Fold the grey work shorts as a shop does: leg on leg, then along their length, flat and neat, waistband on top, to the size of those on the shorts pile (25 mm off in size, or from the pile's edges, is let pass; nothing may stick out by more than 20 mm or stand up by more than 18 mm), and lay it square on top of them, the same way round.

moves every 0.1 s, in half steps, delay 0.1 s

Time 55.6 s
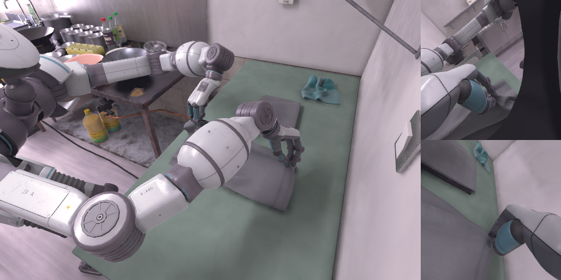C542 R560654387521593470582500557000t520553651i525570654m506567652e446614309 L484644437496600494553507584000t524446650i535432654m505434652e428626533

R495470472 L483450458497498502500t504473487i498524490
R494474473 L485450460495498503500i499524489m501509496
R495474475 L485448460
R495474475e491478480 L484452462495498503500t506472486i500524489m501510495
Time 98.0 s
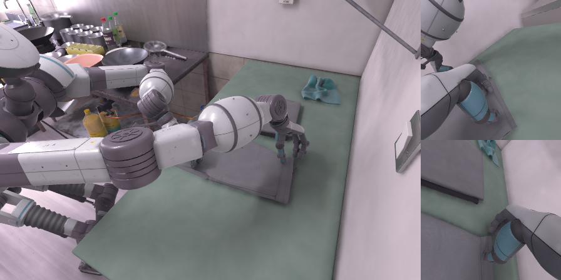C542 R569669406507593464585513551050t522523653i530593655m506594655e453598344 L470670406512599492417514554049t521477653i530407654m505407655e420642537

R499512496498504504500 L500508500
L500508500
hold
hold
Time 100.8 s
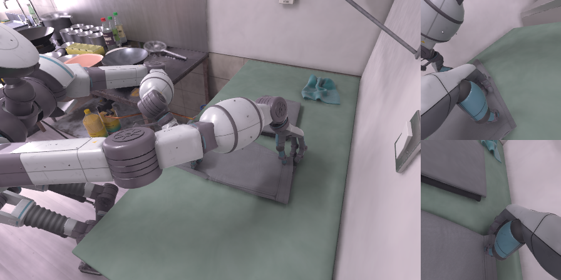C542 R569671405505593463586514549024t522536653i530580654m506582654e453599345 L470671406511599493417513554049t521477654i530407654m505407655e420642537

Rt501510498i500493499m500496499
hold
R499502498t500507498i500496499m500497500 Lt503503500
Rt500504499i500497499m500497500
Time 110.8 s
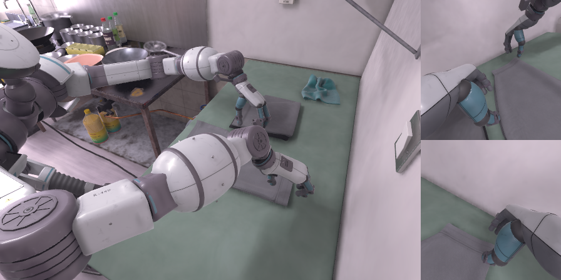C542 R554658365510598518594497465061t521518653i530598655m505599655e435587292 L534652436493598480416505554061t521483653i529402654m506401654e430629530

R502510499 L542504462501496502500
R503508501 L547504456501496502500
R501508502 L550504449500496500500
R501510502 L553506442500496500500
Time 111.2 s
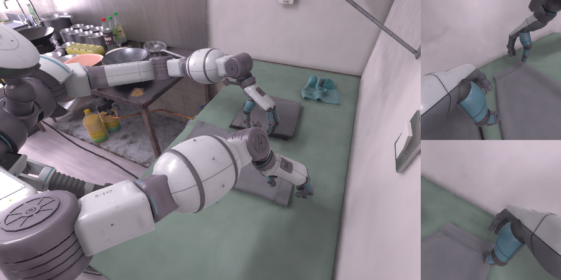C542 R555659365510598518594497465061t521518653i530598655m505599655e435588292 L543652429492598480415504552061t521483653i529402654m506401654e437628521

R501510502 L553508440502496499500
R501512502 L554510437502494499500
R501512502 L553512435502494499500e533486424
R501512502 L553512435500494500500e530482424
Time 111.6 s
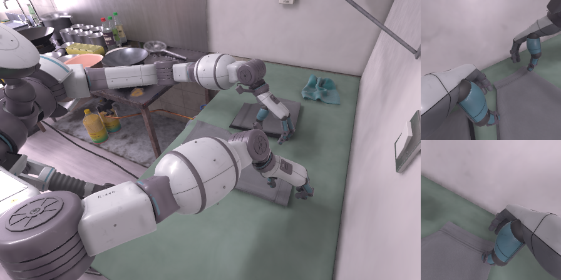C542 R555661366510598518594497465061t521518653i530598655m505599655e436589292 L554653417492598480413503549061t521483653i529402654m506401654e445627506

R501512502 L548512436500494500500e528488420
R500512500 L543520435502494499500e525496420
R501510502 L538524435502494499500e520498423
R501510502 L528530449e513502441
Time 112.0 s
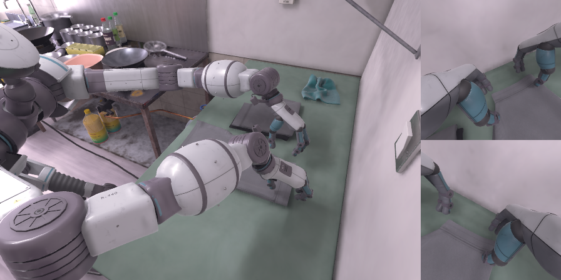C542 R555664366510598518594497465061t521518653i530598655m505599655e436590293 L564656404492598480411502546061t521483653i529402654m506401654e451624489

R501508502 L518534466501496497500
R501506502 L510538483
L503538491
L502524496
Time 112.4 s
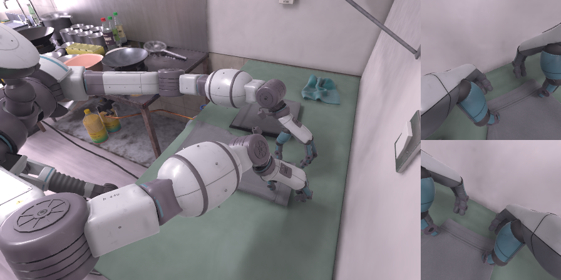C542 R555666366510598518594497465061t521518653i530598655m505599655e437591293 L568664396493598480410502544061t521483653i529402654m506401654e453627479

R500500500 L502508499500500500500
L500500500
hold
R500502500 L498502501
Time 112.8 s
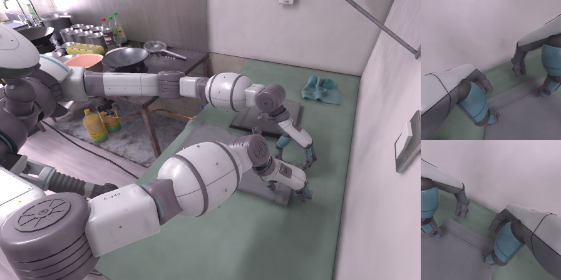C542 R555666366510598518594497465061t521518653i530598655m505599655e437591293 L568666396493598480410502544061t521483653i529402654m506401654e453627478

R500512500 L498512501501500502500
R500522500501500502500 L497522499
R500526500 L499528498
R500524500 L502524499
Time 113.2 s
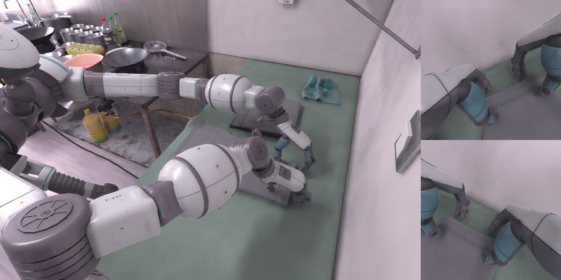C542 R555669366509598519594498465061t521518653i530598655m505599655e437592293 L568669396492598481410502544061t521483653i529402654m506401654e453628478

R498520501 L500518500
R498516501 L500512500
L500510500
Rt500499500
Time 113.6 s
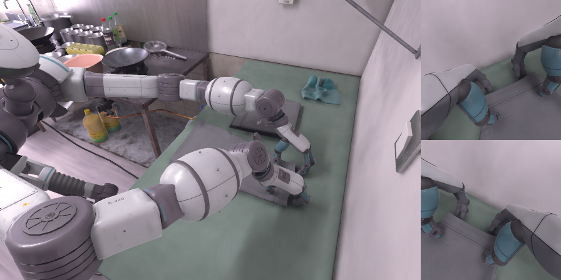C542 R555672366509598519594498465060t521518653i530598655m505599655e437594293 L568671396492598481410501544061t522483653i529402654m506401654e453630478

Rt500498500
Lm499500501
R502506499t500497501 L501510497501500502500
R503508501501500502500 L502512499502502506500t500501501
R503508501502498506500t500500501i500499500m500498500 L502512499504502509500t500499500i500501500m500501500
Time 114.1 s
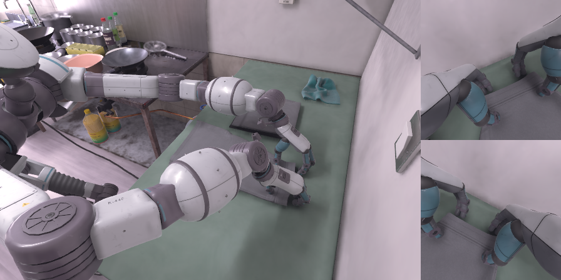C542 R555672366509598519594498465061t521518653i530598655m505599655e437594293 L568671396492598481410501544061t521483653i529402654m506401654e453630477

R501508502t500504500i500498500 L500514500504502509500t500496500i500502500
R498510501t500508499i500495500m500497500 L497514499t500492499i500504500m500502500
R495510503t501512498i500493499m501496499 L494514502t501489499i500506499m500504500
Rt501512498i500493499m500494499 L494514502t501489499i500507499m500505500
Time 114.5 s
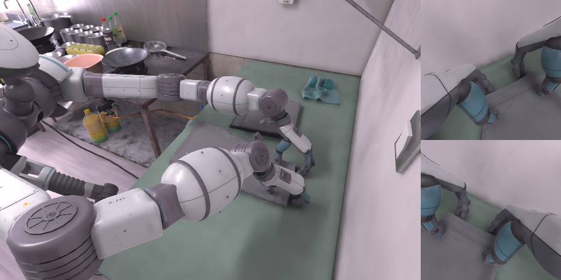C542 R555672366507598519594500466053t522523653i530594654m506598654e437594294 L568671396488598483411497545053t522477653i529405654m506401653e453628474

R498508501t500510499i500494500m500494500 Lt501491499i500506499m500506500
Rt499494501i500504501m500499501 Li500504500m500506500
Rt499492501i500505501 Lt499499500m500505501
Rt499490501 Lt499502501i500500501
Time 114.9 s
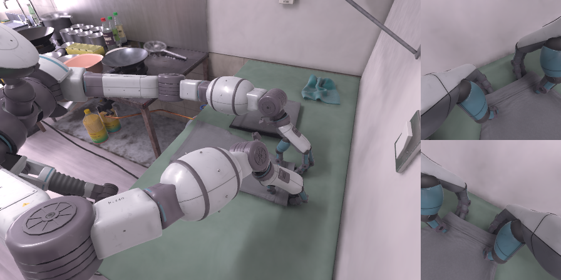C542 R554672367507598520594501466049t522524653i530594655m506593654e437594293 L567671396488598483411497545040t522469652i529411654m506406653e453629475

Rt499492500m500502501 Lm500503501
Rt499494500m500503501 Lt500502501
Rm500503502 Lm500503501
Rt500498500 Lt500501500
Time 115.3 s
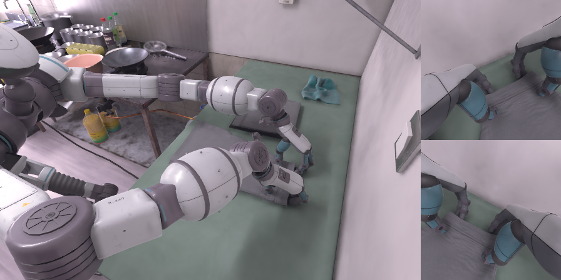C542 R554672367507598520594500466057t521517653i530595655m506593654e437594293 L567671396488598483411497545042t522472653i529410654m506407654e453628475

Rt500499500m499504502 Lm500503501
Rt500501500 L498514501t500501500
Ri500499500m499502501
R499508498500500500500t500505500i500498500m500500501 L498512501498500501500t500502500i501499500
R497508499501502497500i500497500m500499500 L498510501499498498500
R497508499t501508499i500495499m500497499 L497510502499498498500t500503500m500501500
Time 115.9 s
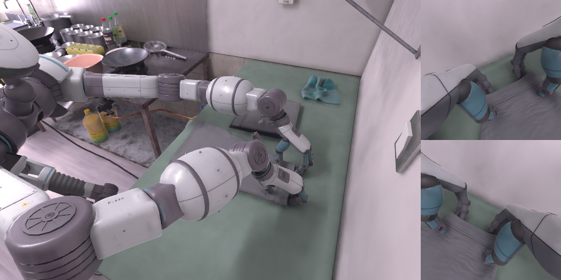C542 R554672367508598519594499465053t521520653i530593655m506594655e437594293 L567671396490598482411499545043t522473653i530410654m506408654e453629476

R496506501500500500500t501509499i500494499m500495499 L495510503t499500500
R496506501t501510499i500494499m500495499 Lm499500500
Rt500511499i500494500m500495500 L497508502t500495500i500503500m500501500
R498504501t500509499i500495500m500496500 L495508503t501491499i499506499m500503500
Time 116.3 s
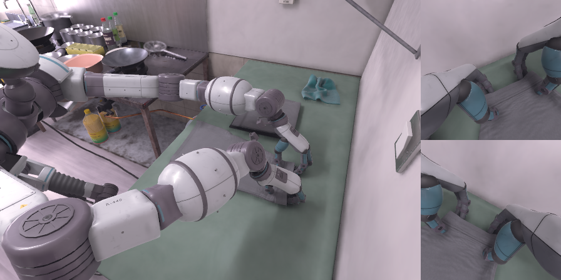C542 R553672367508598519594499465041t522527653i530587654m506589654e437594292 L567671396491598482411500545044t521473653i530409654m506408654e453630478

R498504501t500509499i500495500m500496500 Lt501490499i499507499m500504500
R497504502t500508499i500495499m500495500 L495508503t500491498i500506499m500505500
R496504501t500508499i500495499m500495500 L495508503t500493499i500505500m500505500
Rt500508499m500495500 L495508503t500495499i500504500m500505500
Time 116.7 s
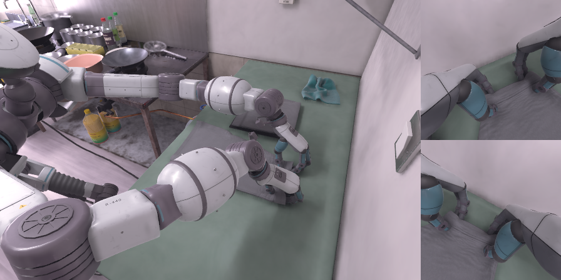C542 R552672367508598519594499465029t522533652i530581653m506584654e437594292 L566671397490598482410499545029t522463652i530416654m506411654e452630479

R497506499t500507499i500496500m500496500 L495508503i500504500
Rt500506499i500496500m500496499 Lt500496499i500504499m500505500
Rm500496499 Li500504499
Rt500502500i500499500m500497500 Lt500496499m500505499
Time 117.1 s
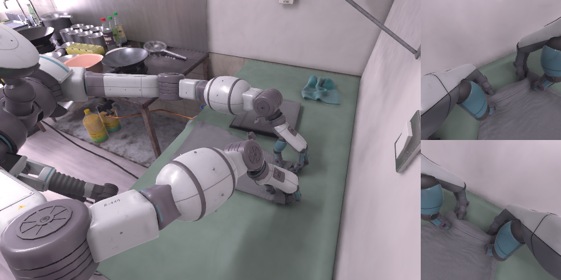C542 R551672368508598519594499466020t522537652i530576653m506580653e436594292 L565671397490598482411499545020t522458651i530421653m506415654e452631480

R502504499t499501500 Lt500497500m500504500
Rt499500500 Li500502500
R500506500m500498500 Lt500494499i500505499m500505500
R497506499t499501500 Lt500492498i500506499m500505499
R496506501t500506499i500497500m500496499 L499508503t500492498i500507499m500506499
R496506501t501512497i499493498m500494498 L498508504i500505499
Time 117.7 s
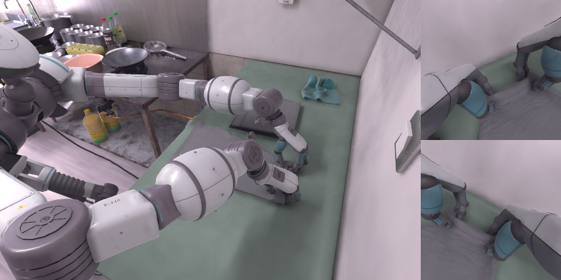C542 R551672368508598519594499465021t522537652i530577653m506579654e436594292 L565672397490598482411499545012t523454650i530424653m506418654e452631480

R496506501t501512497i499492498 L495506503t500495499i500505499m500505499
R496506501t500511497m500494498 L495506503t500495499
R496506501i500495499m500496499 L495506503t500495499i500504499m500504500e500496510
R496506501m500496500 L495506503i500505499m500504500
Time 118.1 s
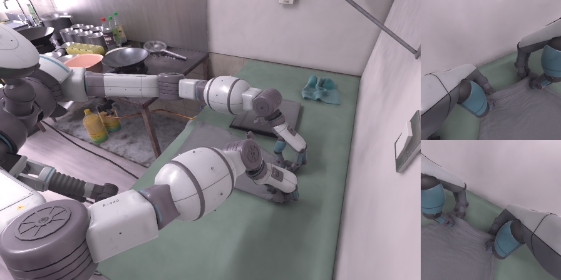C542 R550672368508598519594499465008t523545651i529572652m506575653e436594291 L564672397490598482410499545005t523450650i530427653m506421653e452631481

R496506498t500506499i500495499 L495506503t500495499m500505500
R496504498t500506499m500497500 L495506503i500506499
R494506499t500507498i500494498m500496499 L496506505t500494499m500505499
R496506501t500507498m500496499 L496508505t500494498i500507498
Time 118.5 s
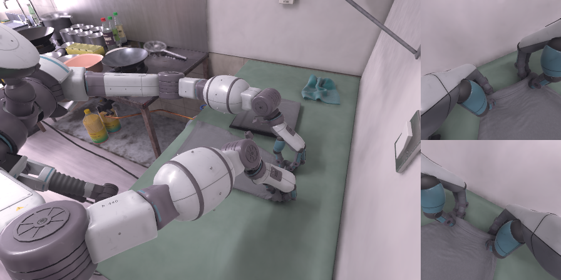C542 R549672369508598519594499465005t523547651i529571653m506573653e436593291 L563671398490598482410499545003t523449650i530428653m506424654e452630483

R497506499t500507498i500493498m500496499 Lt500493498m500505499
hold
Rt500507498 Li499507498
Rt500508498m500497499 Li499508498m500505499
Ri500493498 Lt500493498
Rm500496499 Lt500492497m500505498
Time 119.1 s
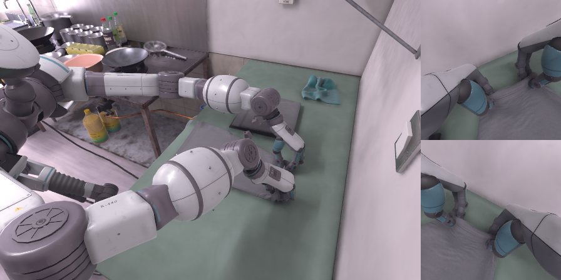C542 R549672369508598519594499465002t523548651i530570653m506571653e436593291 L563671398490598482410499545001t523449651i530429654m506426654e451630484

Li500508497
Rt500509497i499492498 L499508503t500491497m500505498
R499506498m500496499 L499506503
R499504498 L498504501
Ri500492497 L498504501
R499504498t500510497i500491497m501496498
L499502503
R499502498
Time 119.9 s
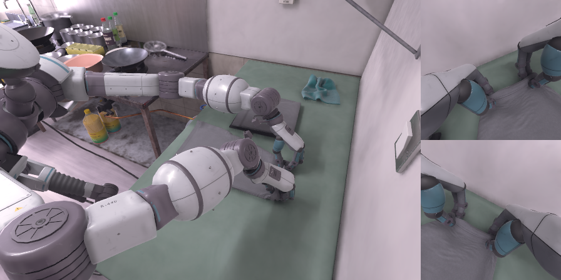C542 R549672369508598519594499465001t523548651i530569654m506569653e436593291 L563671398490598482410499544000t523449651i530429654m506427653e451630484

hold
Li499509497
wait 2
R499496498 L498496501500500500500i500509497
R497488499499500498500 L498488501
R494478499e496482498 L496478501499500498500
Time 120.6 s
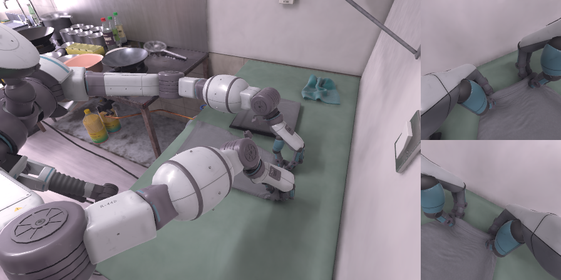C542 R549671369508598519594499465000t523548651i530569654m506568653e435593290 L562671398490598482410499545000t523449651i529429654m506428653e451630484

R493470500498500497500t500508498i499493498m500498500 L494470502t500493498i500507498m500503499
R493462500t499503499i500496499m500499500 L491464501499500496500t499498500i500504499m500501500
R491462501498500497500t499501500i500497499 L491460501499500496500t499500500i500503499
R492458498498500497500t499502500i500496499m500499500 L491460501498500497500t499499500
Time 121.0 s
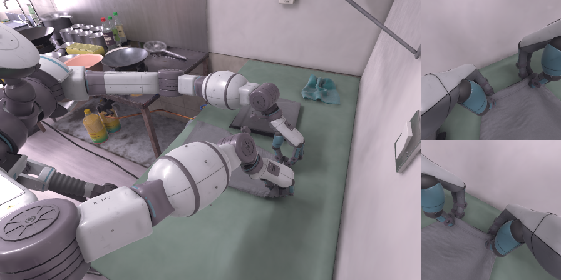C542 R548666369510598518594497465001t523548652i530569654m506568654e434589289 L561665398491598481410501545000t523449651i530430654m506428653e451628486

R492456498498500497500 L491458501498500497500
R492456498499500496500 L492460498498500497500
R491460501499500496500t500505499i500496499m500498500 L492460498498500497500
R493462497498500497500 L493464500498500497500t500497499e497486514
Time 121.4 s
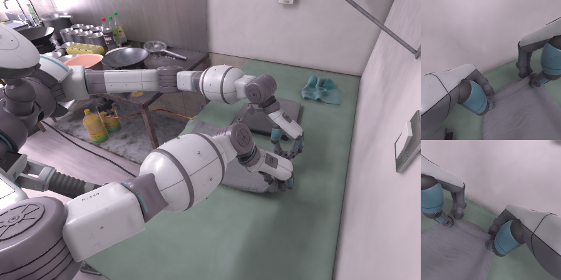C542 R546656369513598517594493465002t522546653i530568654m506568654e432585287 L560656398494598480410504544001t522450652i530430653m506428654e451626490

R494468499498500497500 L493468500498500497500e497486514
R494474499498500497500i500496499m500498499 L496474501498500497500e500488510
R494480499t499506498 L496480498e498488508
R499488498m500498499 Le499494503
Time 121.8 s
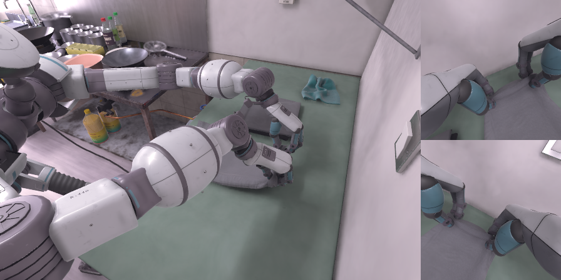C542 R544650368516597516593490465001t523546653i530568654m506567654e430582286 L558650398497598479411507544000t522450652i530430653m506429654e450623492

L499496498
R500500500m500498499 L500500500500500500500
hold
hold
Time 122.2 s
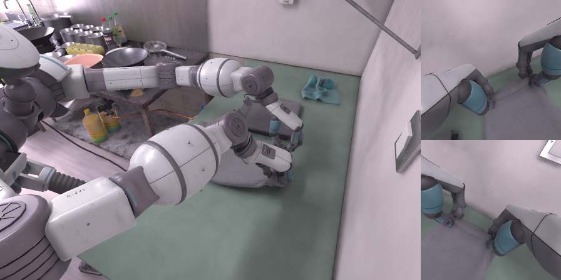C542 R544649368516597516593491465000t522547653i530568654m506567654e430582286 L558649398497598479411507544000t522450652i530430653m506429653e450623492

hold
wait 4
R503494498499500498500 L503494498
R507486495 L505488497501500497500
R511480495498500497500 L509480496499500496500
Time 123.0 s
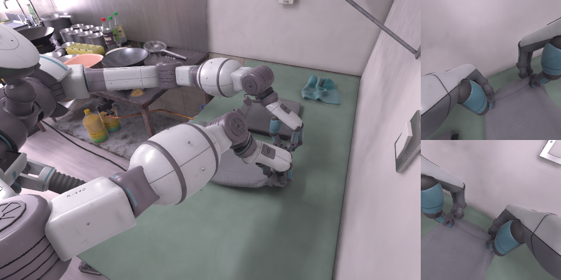C542 R545649368516597516593490465000t522547653i530568654m506567654e430582286 L558649398497598478411507544000t522450652i530430653m506429653e450623492

R513476494 L509476496
R513472494499500496500e497484502 L511470495498500497500
R513470494499500496500t500506498i499495498 L513468494497500495500
R513466494498500494500 L513466494498500494500
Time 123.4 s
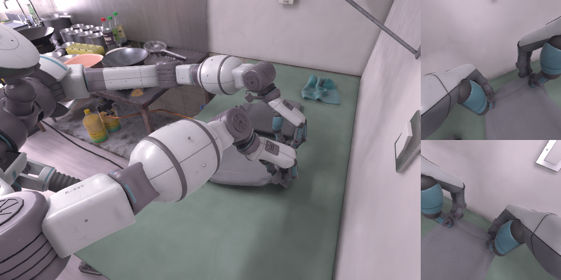C542 R547644367518597515593488465000t522547653i530568654m506567654e430580287 L560644397499597478411510544000t522450652i530430653m506429653e451621491

R514462493497500495500 L511464495498500494500
R513460491497500495500m500498499 L509462496498500494500
R510460493498500494500t500508498i500494498m500497499 L509462496497500495500
R507460495497500492500t500510497i500493498 L507460495497500495500
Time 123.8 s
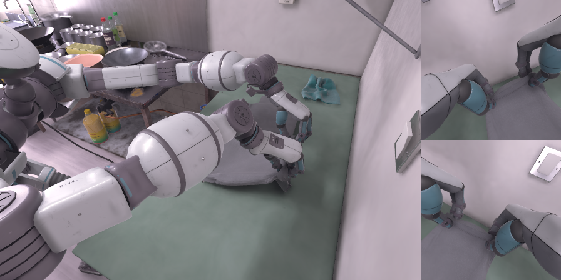C542 R550637366521597513593484466000t522547652i529568654m506567654e430577287 L563637396503597476411514544000t522450652i530430653m506429653e452618489

R507460495497500492500t500511496i500492497m500496498 L507460495498500494500
R507462495498500494500t501513496i500491497m500496498 L505462497497500492500e503482501
R507464495497500495500t501515495i499490496m500495498 L503466498497500492500e502484503
R505468497497500495500 L502470499e501486502
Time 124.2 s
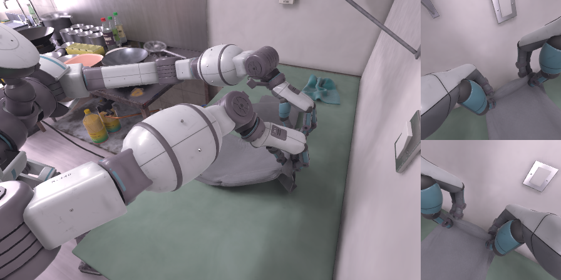C542 R552629365526596512592479466000t522547652i530567654m506566654e429574287 L565629395507596474412518544000t522450652i530430653m506429653e452615488

R503470501497500495500 L502472499498500497500e502490499
R502474499499500496500i500489496 L502476499498500497500e499490503
R502480499499500496500 L502482499498500497500
R501488497 L500488500
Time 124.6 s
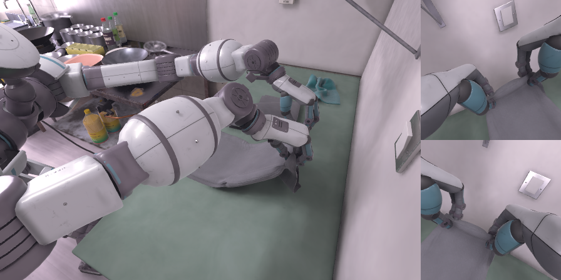C542 R553623364529595510591476467000t522548652i529568654m505565654e428572287 L565623395510596473413522544000t522450652i530430653m506429653e452613489

L500496500
hold
hold
hold
hold
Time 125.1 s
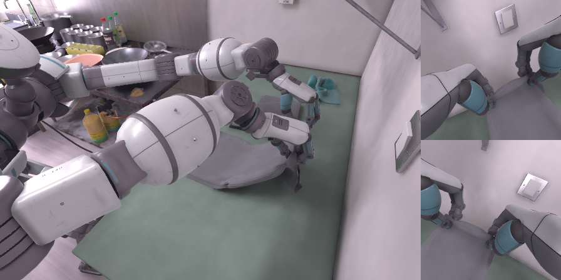C542 R553621364530595510591475467000t522548652i530567654m505565654e428572287 L565622394511596472413523544000t522450652i530430653m506429653e452612489

hold
R489498502 L489498502501500497500
R480494506499500498500 L479494505499500496500
R470490509497500495500 L470492509498500497500
R465490509497500495500e485484489 L466490511497500495500
R459492511498500494500 L462494511498500494500
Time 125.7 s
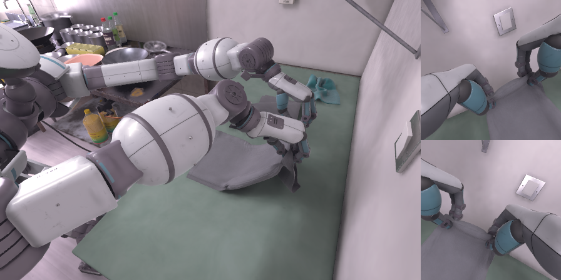C542 R549620365532594509590472467000t522548652i530567654m505565654e425570285 L561621395513595472413525543000t522450652i530430653m506429653e450614495

R456492510498500494500 L457494512498500494500
R452496511495500493500 L450494512497500495500
R449496513495500493500 L446494513495500493500t500497499i500503500m500501500
R444496517497500492500 L444498517495502493500t500495498i500504499e473514557
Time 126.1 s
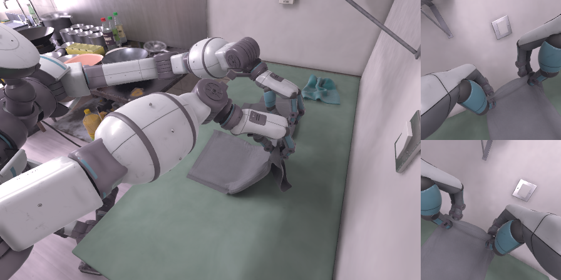C542 R540619367537593507589467467000t522548652i530567654m505565654e422569282 L552619398518594470415530542000t522450652i530430653m506429653e446617505

R441498516497500492500 L442500518495502493500t500497499i500503499e472512558
R438502516495500493500 L439502517497500492500t500494498i500504498m500502499
R436508517495500493500e487494487 L438508516497500492500t500496499i500503499m500501500
R438508518495500493500e488488493 L438508516495502493500t500495499i500504499
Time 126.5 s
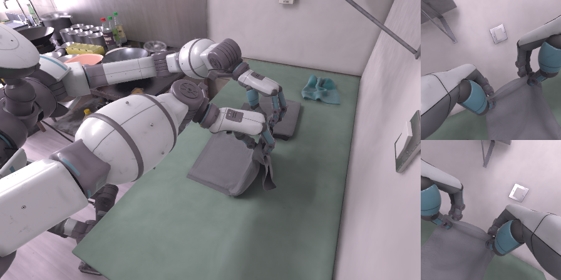C542 R529619370542591505587462468000t522548652i530567654m505565654e420568279 L542619401523592468416536542000t522450652i530431654m506429654e441620514

R438508518495500493500 L439510517495502493500t500493498i499505499m500502500
R441510521495500493500 L440514519495500493500t500492497i499507498m500503499
R447514519497500492500 L446514520497500492500t500490496i499508497
R452520518497500492500 L452520518498500494500t501488496i500509497m500503499
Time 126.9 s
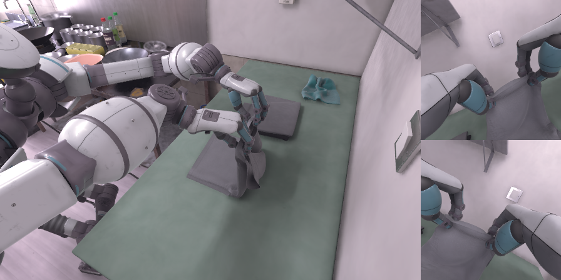C542 R515621374548588503584455469000t522548652i530567654m505565654e418567277 L528622404529589465419542540000t522449652i530431654m506431654e433626527

R455524516497502495500 L457522515497500495500i500509497m500503499e468518539
R460528515497502495500 L461528514497500495500t501490497i500508498m500502499
R464530515497500495500 L464530515497502495500t500492497i500507497
R469530514497500495500 L469530514498502497500t500497499i500504499m499500500
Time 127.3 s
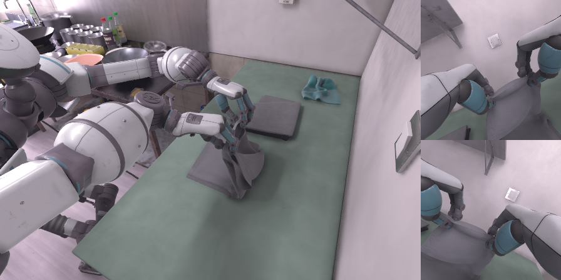C542 R507625377551586501582451470000t522548652i530567654m505565654e419568278 L520625407533587464421547540000t522449652i530431654m506432653e428629532

R473528511498500497500e510504508 L475528512498500497500t500496499
R478526510498500497500e511500512 L477526509498500497500
R483520507e508504509 L483522507m501500500
R489514505 L489514505
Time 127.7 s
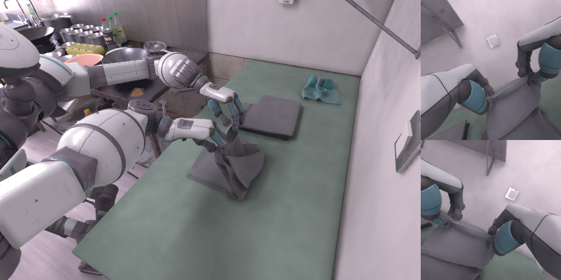C542 R501632379555584499580448471000t522548652i530567654m505565654e421570280 L514632410536585462423550539000t522450652i530431654m505431654e422634538

Lm501501500
hold
hold
hold
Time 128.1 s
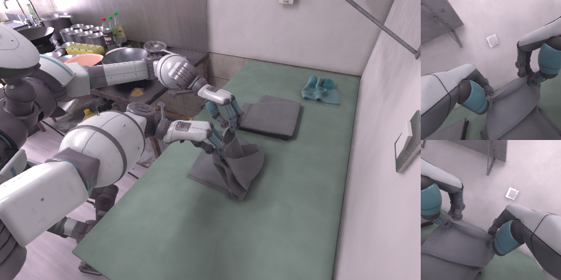C542 R501633380554584499580448471000t522548652i530567654m505565654e422570280 L513633410536585462423550539000t522450652i530431654m506431654e421634538

hold
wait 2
R500500500
R500502500e501496502 L500502500e497496499
Re502492503 Le496492501
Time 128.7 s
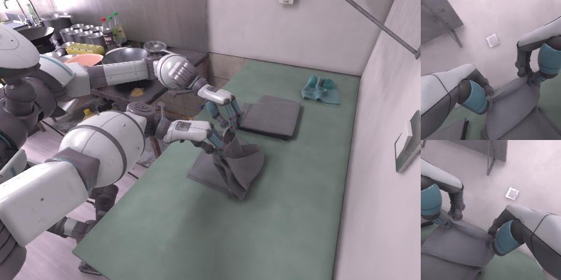C542 R501633380554584499580448471000t522548652i530567654m505565654e422570280 L513633410536585462423550539000t522450652i530431654m506432654e421634538

Re502488503 Le493488500
Re503486505 L500502500e491486501
Re503482505 Le488482501
Re505480507 Le488480501
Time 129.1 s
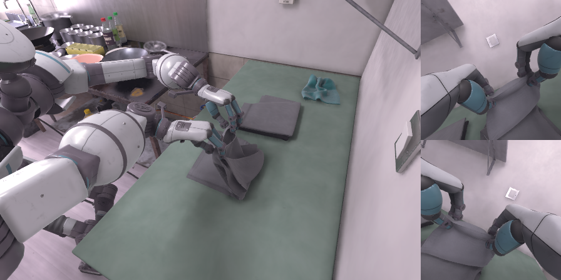C542 R501633380554584499580448471000t522548652i530567654m505565654e422568281 L513633410536585462423550539000t522450652i530431654m506432654e420632538

Re505480507 L500502500e487478499
Re505478507 Le486478500
Re506476508 Le486476500
Re506478508 Le487476499
